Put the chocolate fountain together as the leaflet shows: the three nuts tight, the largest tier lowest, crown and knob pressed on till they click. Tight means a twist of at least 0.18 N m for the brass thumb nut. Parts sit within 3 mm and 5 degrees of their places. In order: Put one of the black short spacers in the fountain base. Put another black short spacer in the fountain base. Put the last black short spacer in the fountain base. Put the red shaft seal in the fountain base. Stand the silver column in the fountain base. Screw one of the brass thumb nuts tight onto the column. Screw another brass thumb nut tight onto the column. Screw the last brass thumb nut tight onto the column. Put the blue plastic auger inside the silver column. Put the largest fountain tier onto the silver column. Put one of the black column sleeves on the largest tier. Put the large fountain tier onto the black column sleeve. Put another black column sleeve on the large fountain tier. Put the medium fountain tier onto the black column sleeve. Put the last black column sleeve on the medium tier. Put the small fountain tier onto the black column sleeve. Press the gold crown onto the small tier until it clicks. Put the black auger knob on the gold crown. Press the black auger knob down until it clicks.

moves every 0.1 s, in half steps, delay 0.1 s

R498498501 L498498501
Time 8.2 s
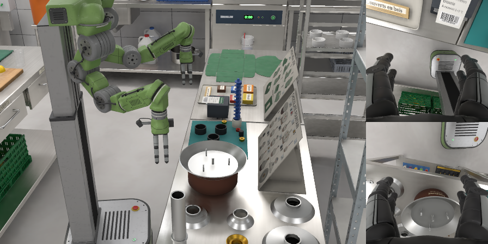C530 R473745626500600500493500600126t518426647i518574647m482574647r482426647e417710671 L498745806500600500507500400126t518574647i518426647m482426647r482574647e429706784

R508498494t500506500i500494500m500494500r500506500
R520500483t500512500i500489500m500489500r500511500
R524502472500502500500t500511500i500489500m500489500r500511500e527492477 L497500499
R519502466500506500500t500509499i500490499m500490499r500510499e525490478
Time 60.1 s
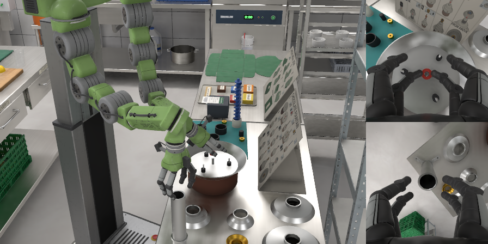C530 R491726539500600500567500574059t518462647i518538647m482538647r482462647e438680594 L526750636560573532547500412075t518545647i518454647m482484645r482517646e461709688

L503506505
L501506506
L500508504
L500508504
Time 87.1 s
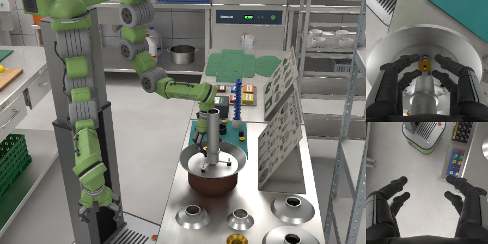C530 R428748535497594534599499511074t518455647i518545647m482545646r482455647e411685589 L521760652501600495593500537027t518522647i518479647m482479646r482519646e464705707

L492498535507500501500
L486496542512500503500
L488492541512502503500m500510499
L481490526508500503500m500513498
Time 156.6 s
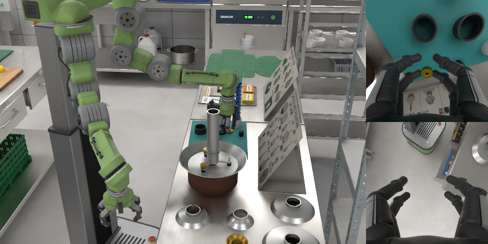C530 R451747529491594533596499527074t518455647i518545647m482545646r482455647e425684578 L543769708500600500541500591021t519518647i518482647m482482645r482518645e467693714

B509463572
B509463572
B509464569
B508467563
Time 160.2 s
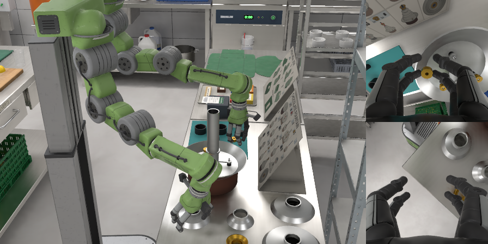C530 R500747527481594528581499559074t518455647i518545647m482545646r482455647e458684565 L549748643500600501466501406020t519518647i518482647m482482645r482518645e480670674

L472508433498436500500
L480516460498460500500
L490520483498480500500
L494514495
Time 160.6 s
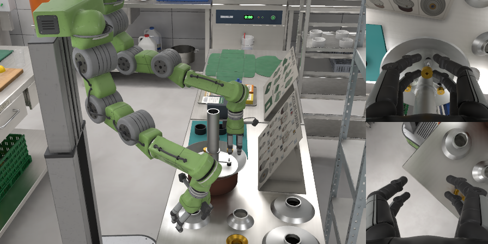C530 R499747527481594528581499559074t518455647i518545647m482545646r482455647e457684565 L545752633500600500499500400020t519518647i518482647m482482645r482518645e479671668

hold
L498498504500500498500
hold
L496498502
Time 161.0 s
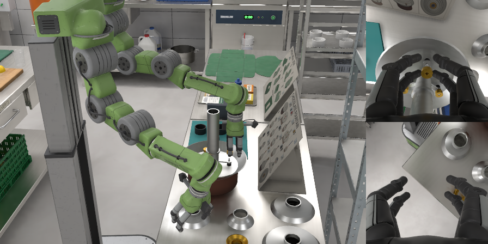C530 R500747527480594528581499559074t518455647i518545647m482545646r482455647e458684565 L545753633500600500499500400020t519518647i518482647m482482645r482518645e479671668

hold
L496502502e502508498
Re502500498 L496506504e502516500
Re502498498 L494506503e500516500
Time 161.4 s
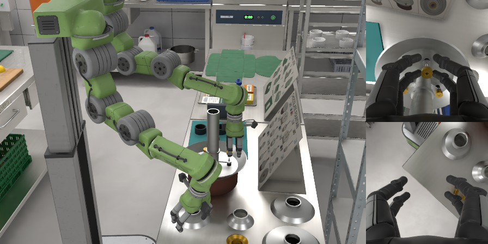C530 R500748527481594528581499559074t518455647i518545647m482545646r482455647e457684565 L545754632500600500499500400020t519518647i518482647m482482645r482518645e478673669

L494504501
L496506502
L498508502
L498508502
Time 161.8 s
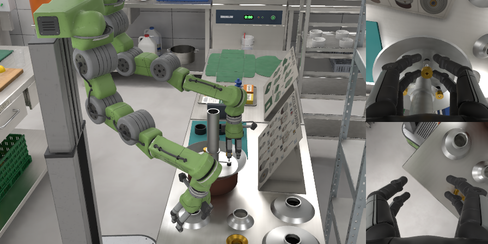C530 R499747527481594528581499559074t518455647i518545647m482545646r482455647e458684565 L545755632501600500499500400020t519518647i518482647m482482645r482518645e478674669

L496508504
L498506504
L498506504
L498506502
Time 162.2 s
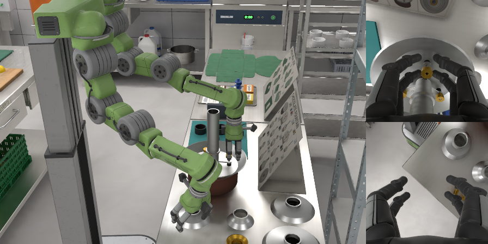C530 R500747527481594528581499559074t518455647i518545647m482545646r482455647e458684565 L545757633500600500499500400020t519518647i518482647m482482645r482518645e478675669

L496508502
L496508502
L498506502
L498504502
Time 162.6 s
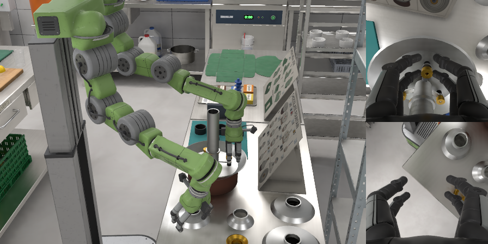C530 R500747527481594528581499559074t518455647i518545647m482545646r482455647e458684565 L545759633500600500499500400020t519518647i518482647m482482645r482518645e478676668

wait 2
L496500502m500509497r500492497
Lm500500501r500499500e502506500
Re502500498 L496502502t500501500i500499500m500499500r500501500e500514500
Re502498498 Lt500502500i500498500m500499500r500502500e500514500
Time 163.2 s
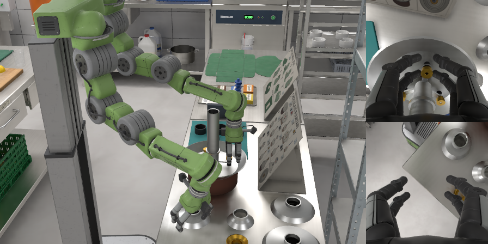C530 R500747527481594528581499559074t518455647i518545647m482545646r482455647e458684565 L545760632500600500499500400021t519518647i518482647m482481646r482518645e478677668

Lt500503500i500497500m500499499
Lt500502500i500498500
L488498501500500504500
L480496498499500510500r500499500
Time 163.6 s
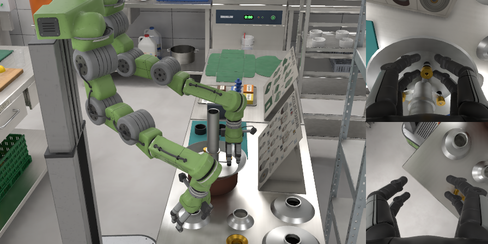C530 R500747527481594528581499559074t518455647i518545647m482545646r482455647e458684565 L544760632500600500499500400026t519521647i518479647m482479645r482520645e478678668

L481496486i500499500m500500501r500500501
L488498475r500501501
L508498483500500498500m500500501
L526496498501500494500
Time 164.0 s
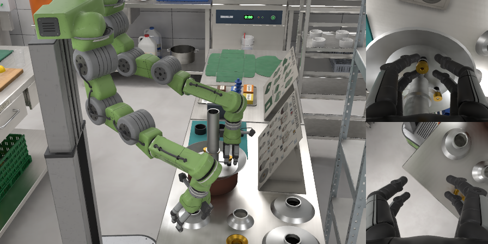C530 R500747527481594528581499559074t518455647i518545647m482545646r482455647e458684565 L541760629496600500499500400027t519521647i518479647m482477647r482520646e480676666

L538490502499500490500
L541486496497500488500m500508498
L529488509499500490500m500512497
L513490527499500494500m500514497
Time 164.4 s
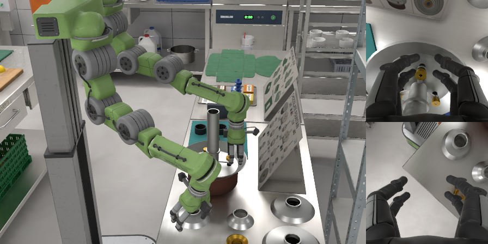C530 R500747528481594528581499559074t518455647i518545647m482545646r482455647e458684565 L549758629502600500500500400027t519521647i518478647m482472648r482520646e482675666

L498496542t500501500m500508498
L488502541500500502500m500500501
L476506524501500506500m500497501r500501500
L467510509501500510500
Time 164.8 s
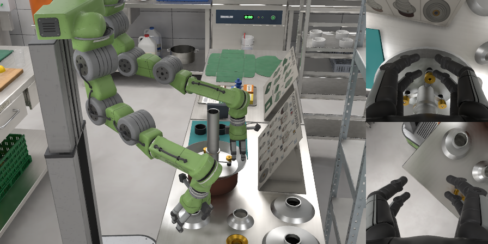C530 R499747527481594528581499559074t518455647i518545647m482545646r482455647e457684565 L549758636503600499500499400027t519522647i518478647m482482646r482524647e479677670

L457512506501500512500m500498500r500495499
L455508508501500510500r500491499
L466502495501502506500r500489498
L480498476r500490498
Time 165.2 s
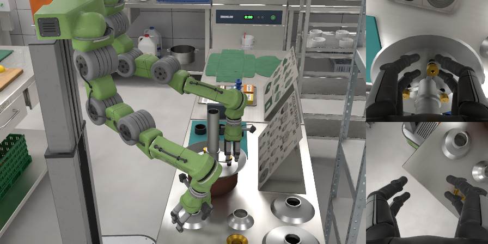C530 R500748527480594528581499559074t518455647i518545647m482545646r482455647e457684565 L541760636496600500500500400027t519522647i518478647m482479646r482524647e477678670

L495498463r500498499
L507500465r500502500
L520500480500500496500r500503501
L530498499499500492500
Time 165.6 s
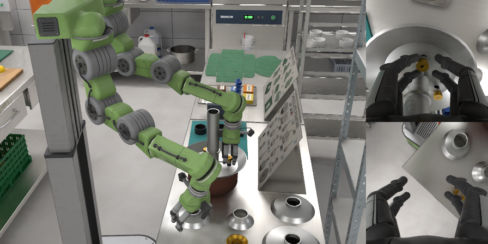C530 R500747527481594528581499559074t518455647i518545647m482545646r482455647e458684565 L541760629495600500500500400027t519522647i518478647m482478646r482520646e480676666

L538488502499500488500
L540484498497500486500
L529488511m500512498
L513492527499500494500m500513498
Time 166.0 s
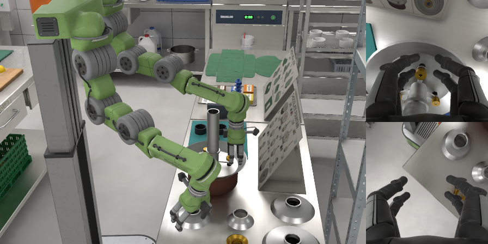C530 R500747528481594528581499559074t518455647i518545647m482545646r482455647e458684565 L549758629502600500500500400027t519522647i518478647m482472648r482522647e482675666

L498496540m500507499
L486502541500500502500m500501500
L476506524499500508500m500498500
L467510507501500510500m500497500
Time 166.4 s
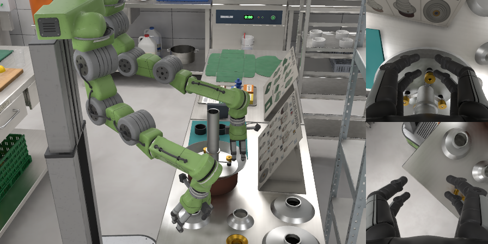C530 R499747527481594528581499559074t518455647i518545647m482545646r482455647e457684565 L549758636503600499500499400027t519522647i518478647m482481646r482524647e480677670

L457512508503500512500r500495499
L455508508501502510500r500491498
L466502495501502506500r500489498
L480498474r500489497
